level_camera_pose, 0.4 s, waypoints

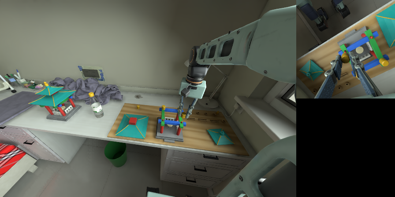R 188 368 369, 0 100 -1, -92 0 40, 23. Base. Camera 589, 0 59 80, 100 0 0
R547592342500600499408500540023 B500500500

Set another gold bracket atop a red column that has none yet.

R547598342500600500408500540000
